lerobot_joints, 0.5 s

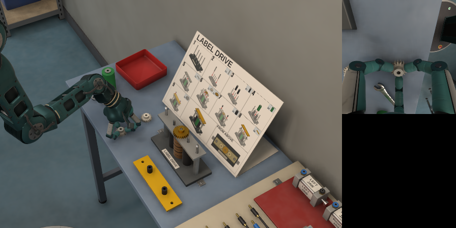R joints -18 2 86 -34 -64 -119, 430 56 6, 1 0 -100, -83 55 -1, 27, tips 0 -22 135, 18 10 135, -19 11 135. Torso joints 839. Base. Camera -37 -922 1263, 39 56 -74, 82 -57 1
{"j1.pos": -18.2, "j2.pos": 1.7, "j3.pos": 85.8, "j4.pos": -34.2, "j5.pos": -64.1, "j6.pos": -119.5, "grip.pos": 18, "thumb_x.pos": 0.0, "thumb_y.pos": -22.2, "thumb_z.pos": 134.9, "index_x.pos": 17.9, "index_y.pos": 10.4, "index_z.pos": 135.0, "middle_x.pos": -19.0, "middle_y.pos": 10.9, "middle_z.pos": 135.0, "t1.pos": 838.6, "forward.pos": 0.0, "left.pos": 0.0, "turn_left.pos": 0.0}

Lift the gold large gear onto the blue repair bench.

{"j1.pos": -13.7, "j2.pos": 2.9, "j3.pos": 97.5, "j4.pos": -31.3, "j5.pos": -75.1, "j6.pos": -127.0, "grip.pos": 19, "thumb_x.pos": 0.0, "thumb_y.pos": -22.3, "thumb_z.pos": 136.0, "index_x.pos": 19.7, "index_y.pos": 11.1, "index_z.pos": 135.9, "middle_x.pos": -19.5, "middle_y.pos": 11.0, "middle_z.pos": 135.2, "t1.pos": 838.6, "forward.pos": 0.1, "left.pos": 0.0, "turn_left.pos": 0.0}
